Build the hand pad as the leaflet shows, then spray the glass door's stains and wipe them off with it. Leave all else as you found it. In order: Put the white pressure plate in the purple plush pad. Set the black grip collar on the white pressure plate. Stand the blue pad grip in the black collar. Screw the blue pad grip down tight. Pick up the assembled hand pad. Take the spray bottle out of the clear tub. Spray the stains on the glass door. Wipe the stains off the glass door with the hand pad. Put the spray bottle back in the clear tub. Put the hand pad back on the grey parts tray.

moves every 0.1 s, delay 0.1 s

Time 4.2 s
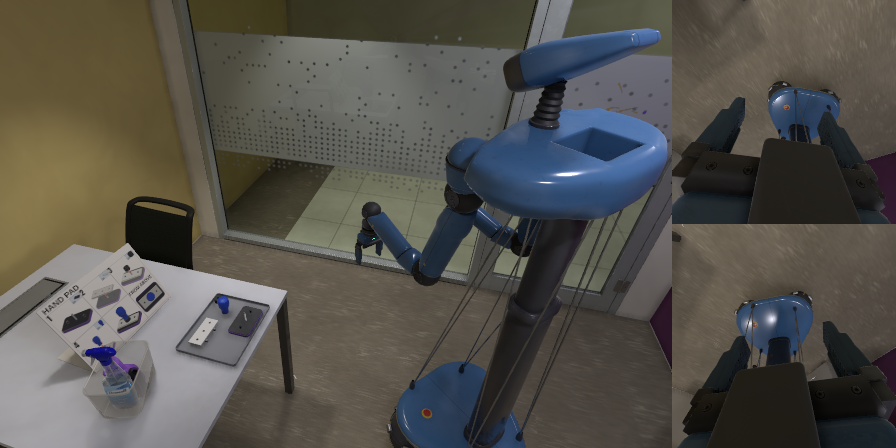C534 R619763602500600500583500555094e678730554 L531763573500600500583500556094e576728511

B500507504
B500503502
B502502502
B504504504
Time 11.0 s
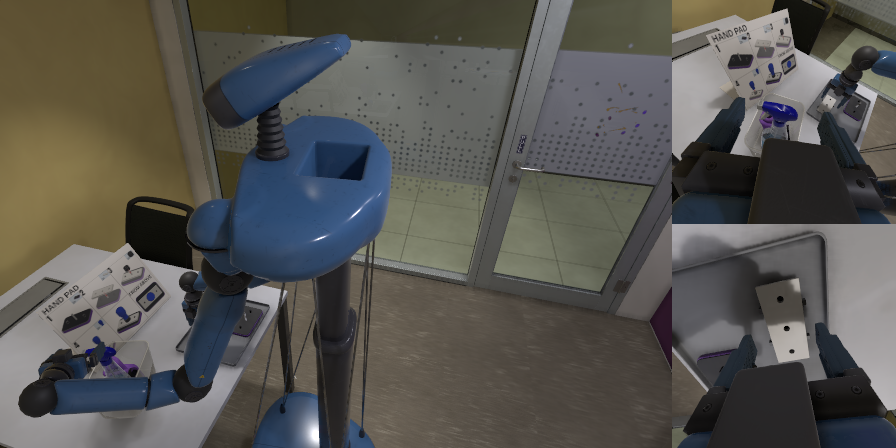C534 R366804520500600500405500530076e445729522 L322725431480541589598500522094e406723404

hold
hold
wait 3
R500499499
hold
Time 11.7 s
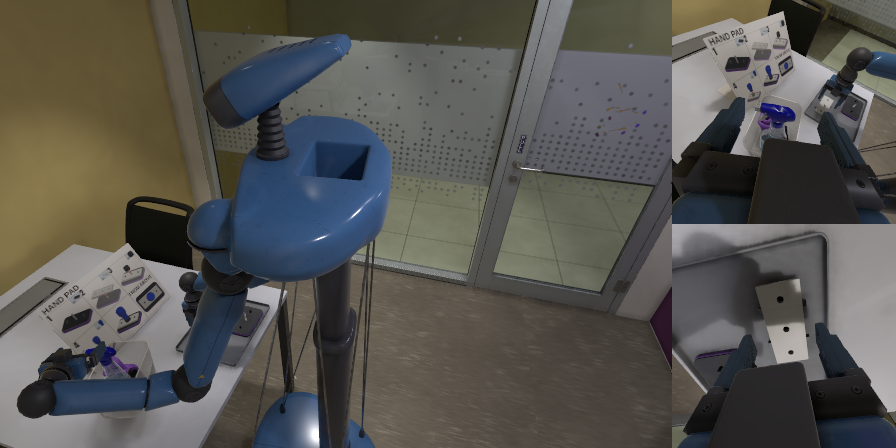C534 R366804520500600500405500530076e444729522 L323725431481541589598500520094e406723404

hold
hold
R500512504
R501523507
R501523505
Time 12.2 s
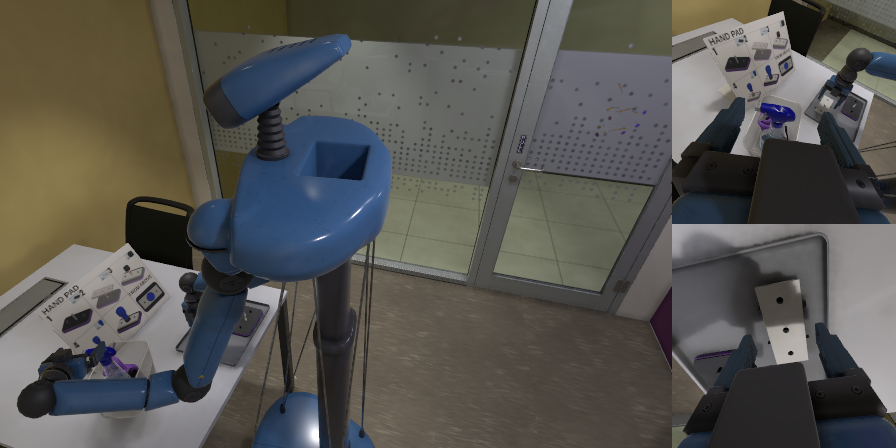C534 R366806521500600500404500530076e444729522 L323725431481541589598500520094e406723404

R500517502
R500509500
R501502500
hold
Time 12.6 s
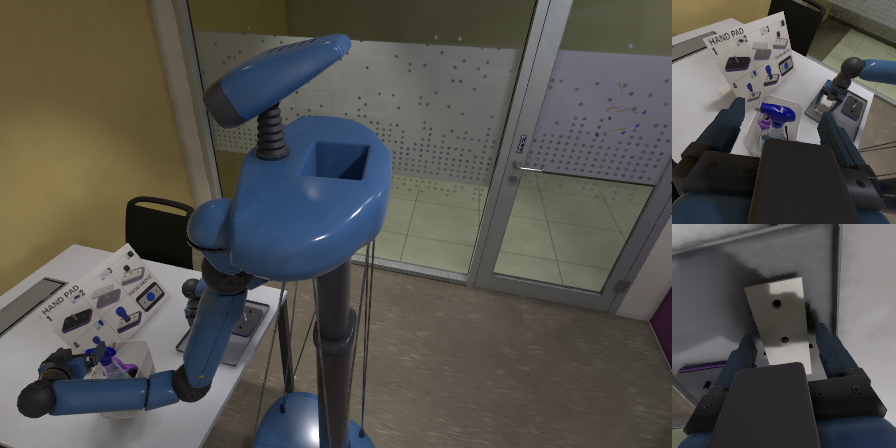C534 R366814522500600500405500530076e442729522 L323725431481541589598500520094e406723404

hold
R500500500500500500493
hold
hold
hold
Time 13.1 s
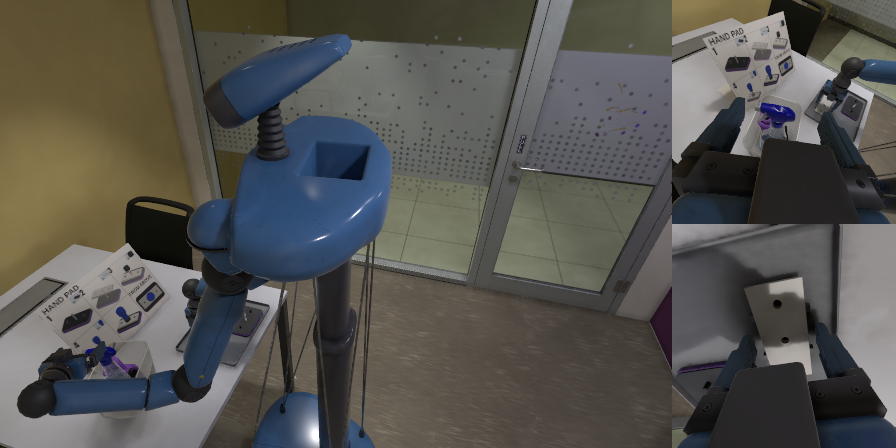C534 R366814522500600500405500530076e442729522 L323725431481541589598500520094e406723404

R500500500500500500493
R500500500500500500493
R500499500500500500493
R500499500500500500493
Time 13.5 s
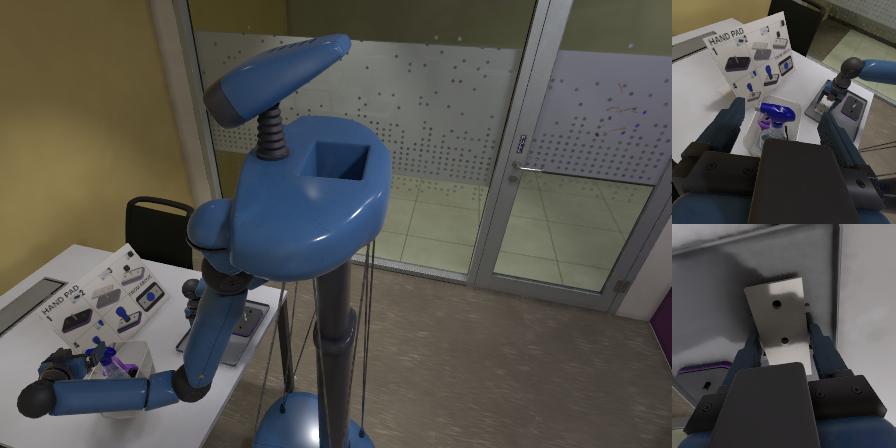C534 R366814522500600500404500530062e442729522 L323725431481541589598500520094e406723404

R501500500500500500493
hold
R501498500
R503487501500500500493
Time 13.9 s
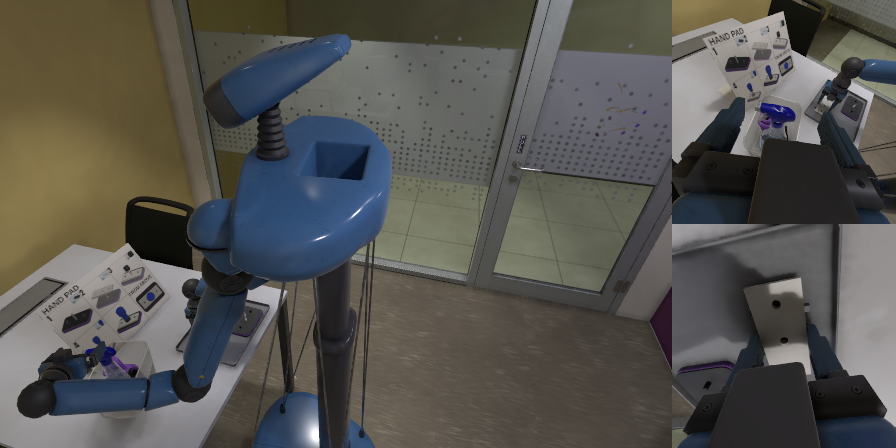C534 R366814522500600500404500530056e442729522 L323725431481541589598500520094e406723404

R508475503500500500504
R526474509
R544479515
R555487519
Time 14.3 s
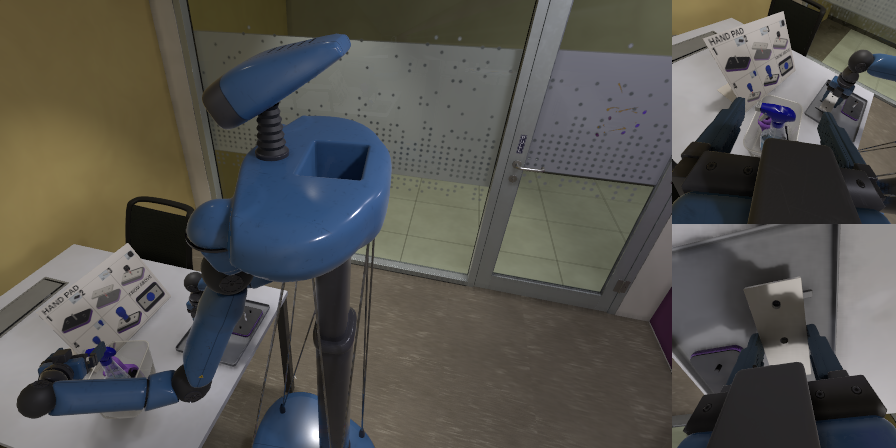C534 R371806524500600500404500530056e450730522 L322725431481541589598500520094e406723404

R558493521
R555496519501501500500
R548496516
R536497512
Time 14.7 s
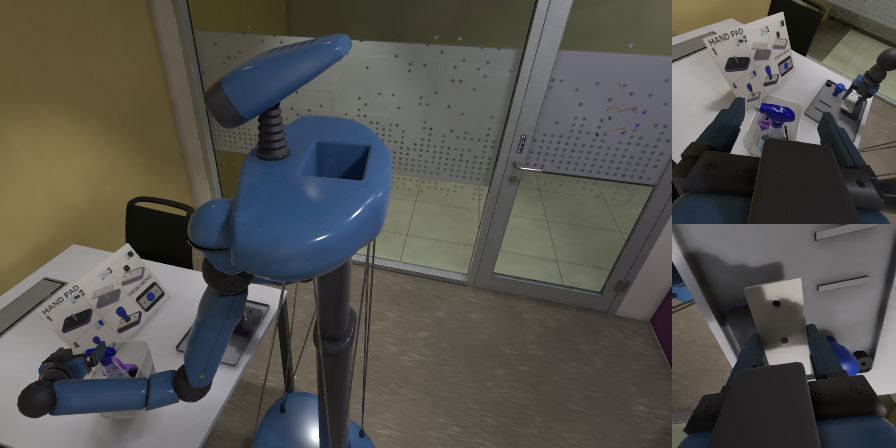C534 R398801533499600500405499530056e478728517 L323725431481541589598500520094e406723404

R523498508
R511499504
hold
hold
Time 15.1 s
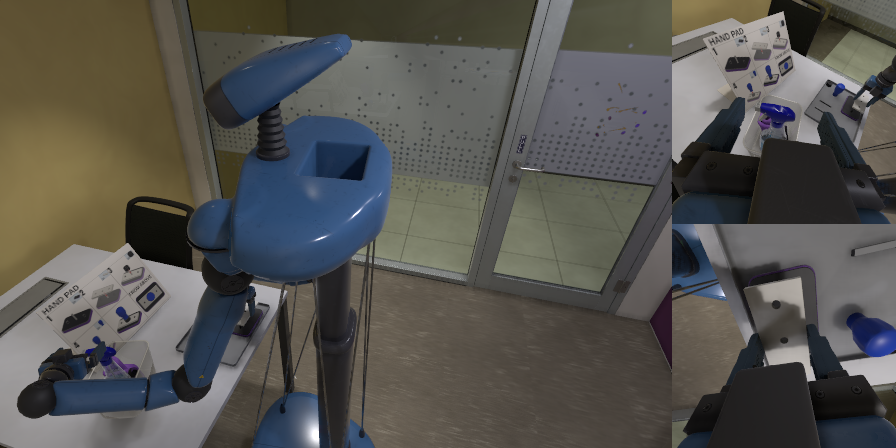C534 R407800536500600500405500531056e483726515 L323725431481541589598500520094e406723404

hold
R500500500
R500500501
R500500501
hold
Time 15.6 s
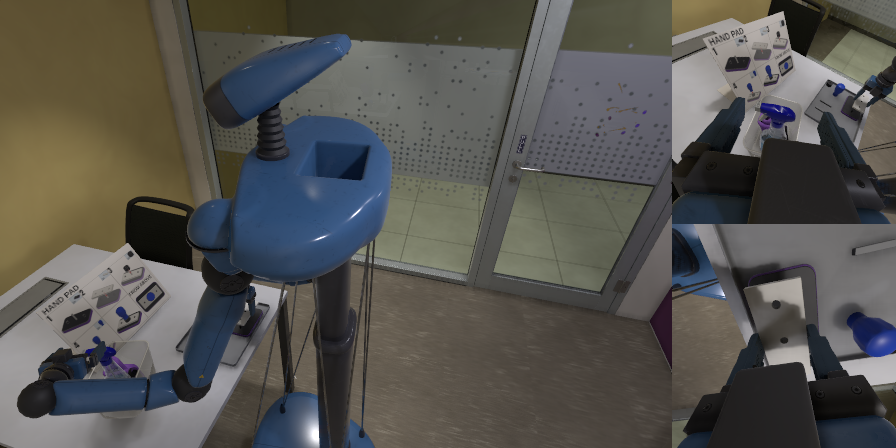C534 R407800536500600500405500530056e483726515 L323725431481541589598500520094e406723404

R500500500
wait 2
R499500501
R497500502
R497501503
R497502503499499500500
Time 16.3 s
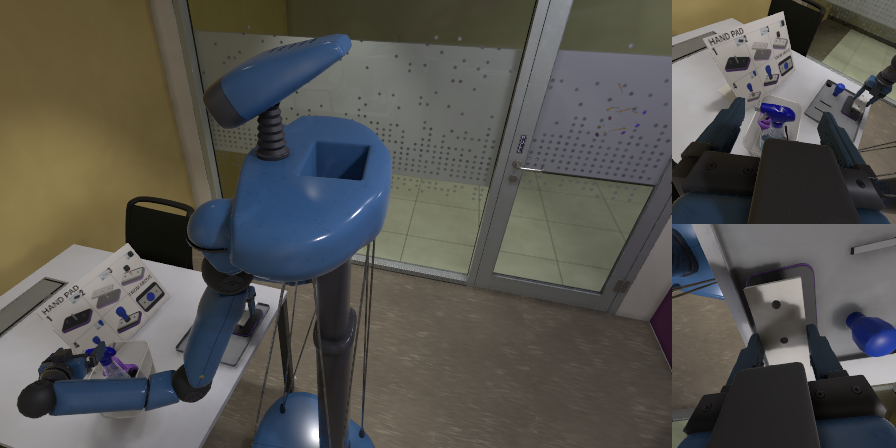C534 R406801536500600500405500530056e482726515 L323725431481541589598500520094e406723404

R498503502
R499504500
R500505500
R501505500
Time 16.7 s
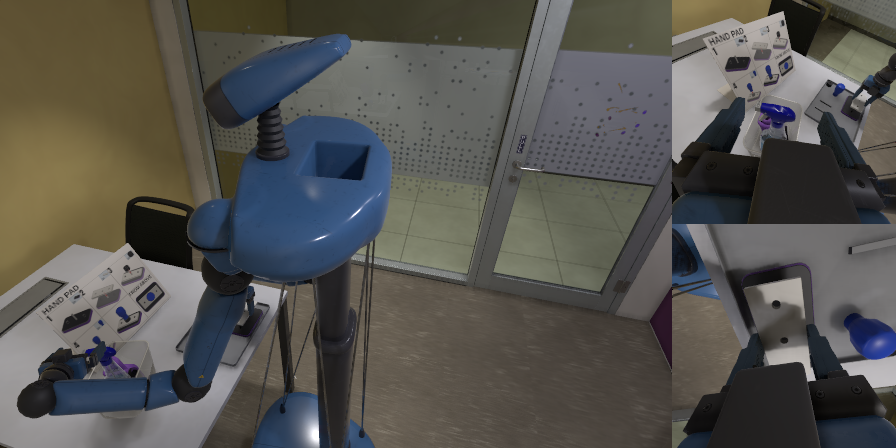C534 R405803537500600499404500530056e480727515 L323725431481541589598500520094e406723404

R501505500
R500505500
R499505500
R500505500
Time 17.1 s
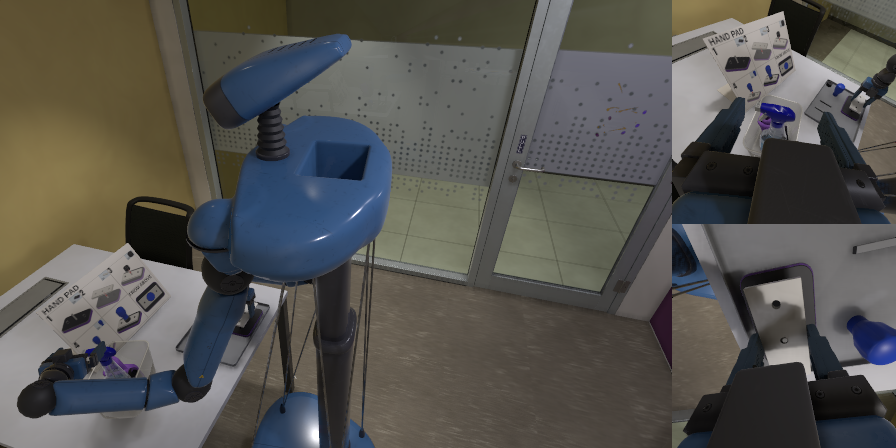C534 R406805537500600499404500530056e480727515 L323725431481541589598500520094e406723404

R500504500
R500504500
R500505500
R500505500
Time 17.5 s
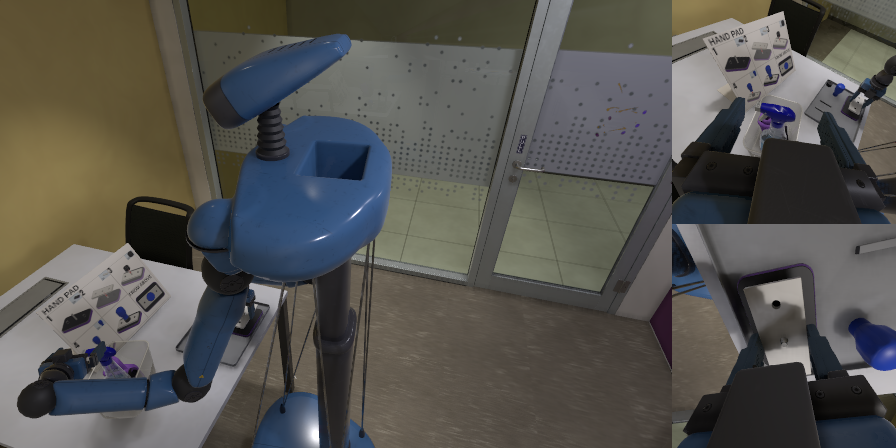C534 R405807537500600499404500530056e479727515 L323725431481541589598500520094e406723404

R500505500
R501505500
R501505500
R500505500
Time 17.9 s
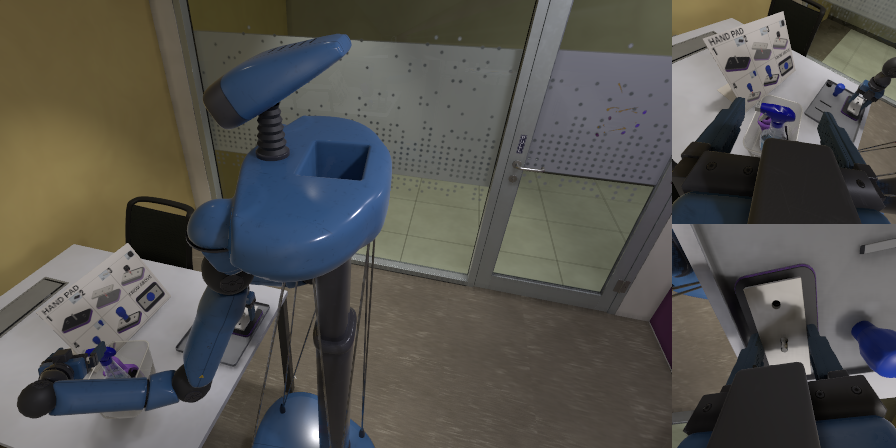C534 R406809537500600500404500530056e479727515 L323725431481541589598500520094e406723404

R500504500
R500504500
R500505500
R500505500
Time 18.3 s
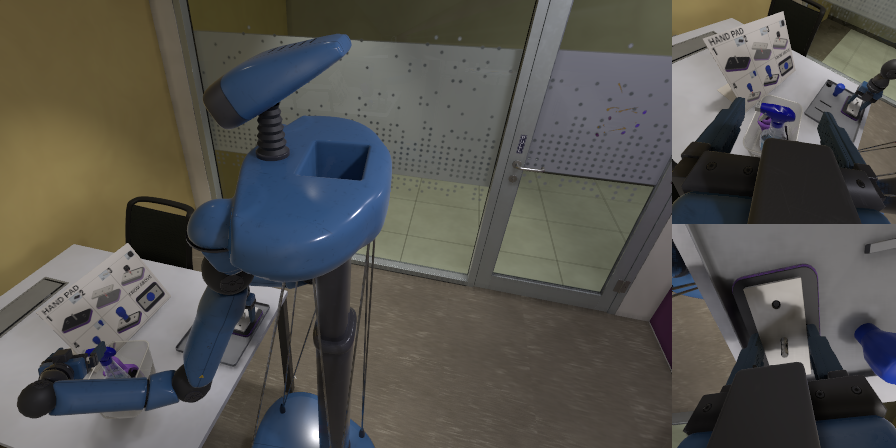C534 R405812537500600500404500530056e478728515 L323725431481541589598500520094e406723404

R500504500
hold
R500500500
hold
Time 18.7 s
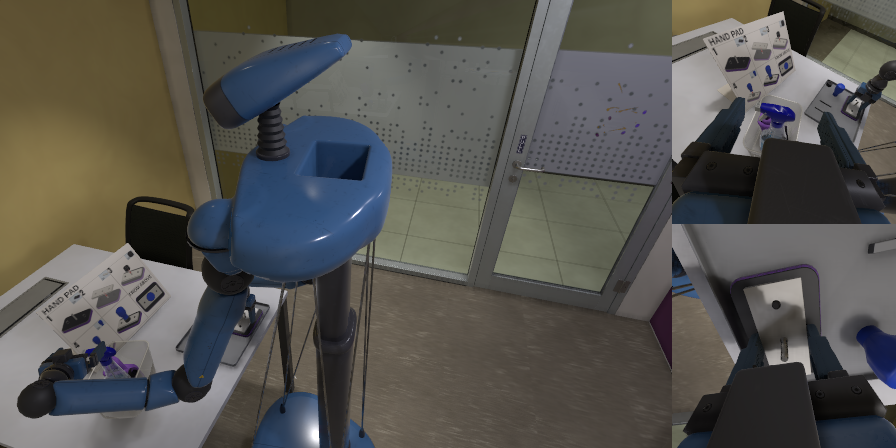C534 R405813537500600500404500530056e478728515 L323725431481541589598500520094e406723404

hold
hold
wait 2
R500500499500500500520
hold
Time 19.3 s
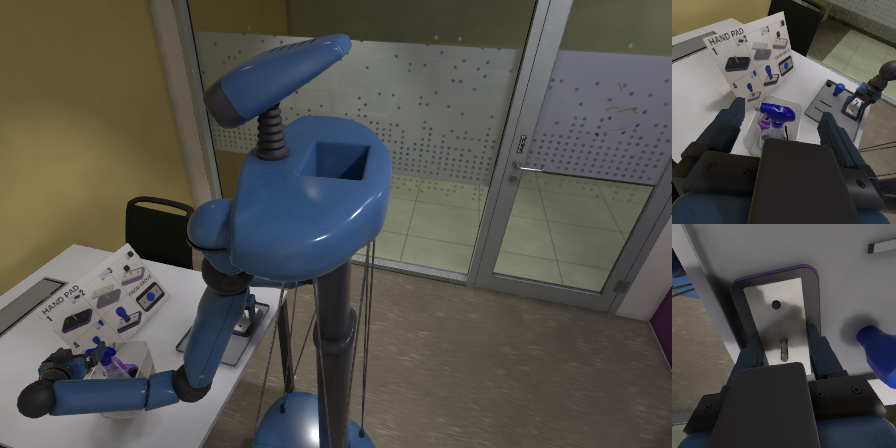C534 R405813537500600500404500530056e478728515 L323725431481541589598500520094e406723404

hold
hold
hold
hold
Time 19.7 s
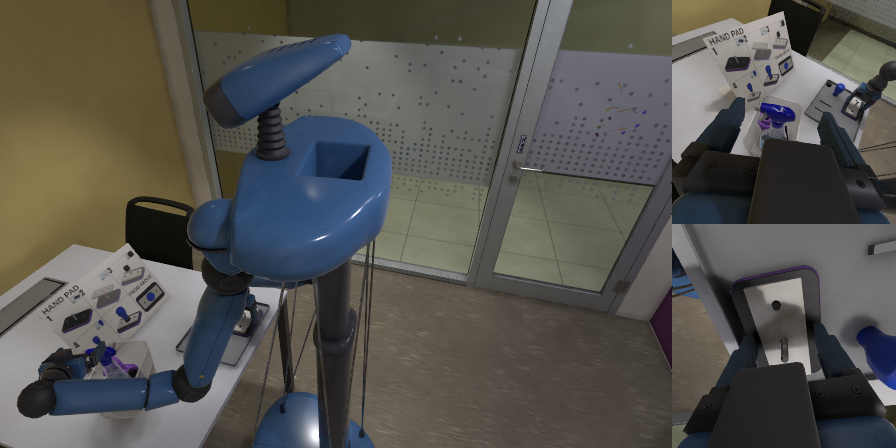C534 R405813537500600500404500530076e478728516 L323725431481541589598500520094e406723404

R500494500
R500483501
R496471504
R489462509
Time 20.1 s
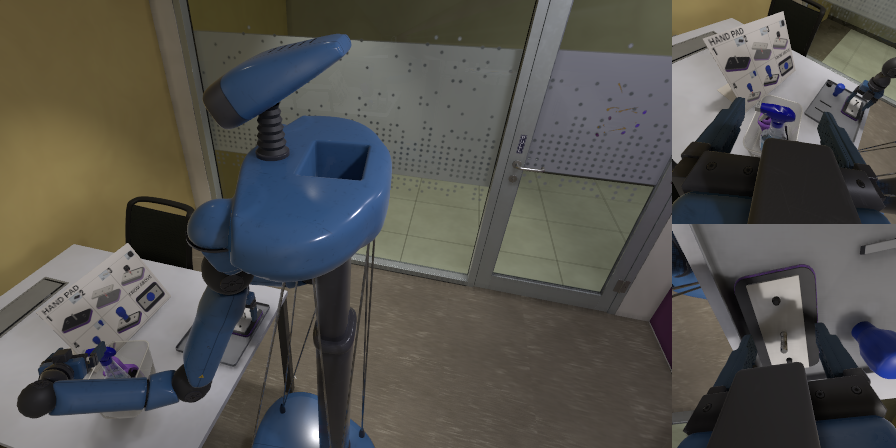C534 R405806538500600500404500530076e479727515 L323725431481541589598500520094e406723404

R478462517
R466473527501499500500
R457485535
R454494538500499499500
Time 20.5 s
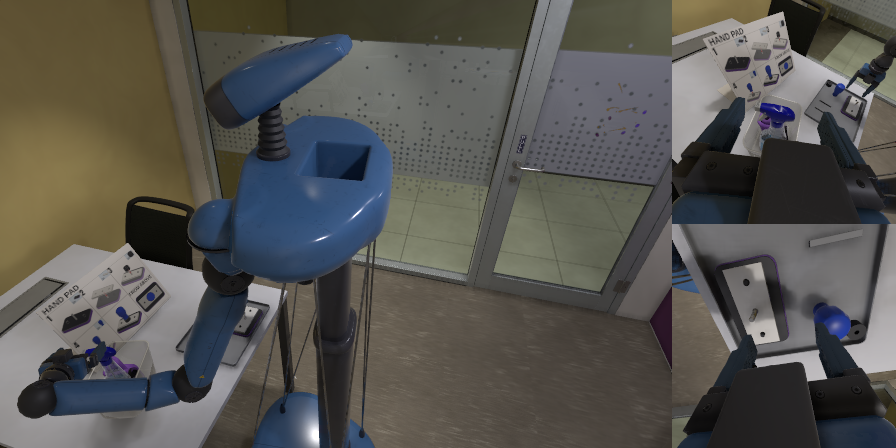C534 R391794549499600500404499529076e465730518 L323725431481541589598500520094e406723404

R454499538500499499500
R454500537
R461507532501499501500
R475522521
